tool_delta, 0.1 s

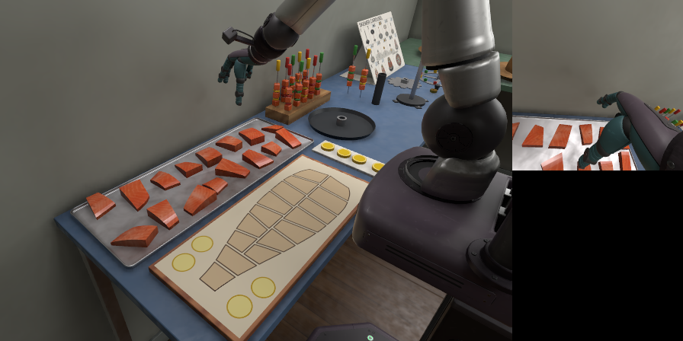R -60 333 853, -28 96 6, -41 -17 90, 96, tips 15 -12 123, 24 105 124, 6 106 125, -10 40 66, -21 39 60. Base. Camera 571, 1 57 82, 100 -2 0

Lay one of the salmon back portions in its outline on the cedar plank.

R451530537492493530500t500500500i500500500m500500500r500501500l500500500 B500500500
